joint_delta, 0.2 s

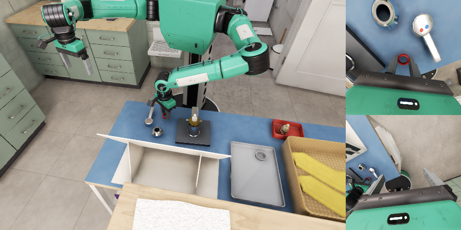R joints 102 33 -85 72 -84 104 -140, 700 -241 301, 0 0 -100, 0 -100 0, 110. L joints 95 26 -112 101 90 -70 49, 557 84 29, 0 1 -100, -42 -91 -1, 32. Torso joints 565. Camera 1162 432 759, -61 -31 -72, -44 90 -1

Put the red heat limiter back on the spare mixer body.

R503499501498501503499500 L546525514518543470544486 T496
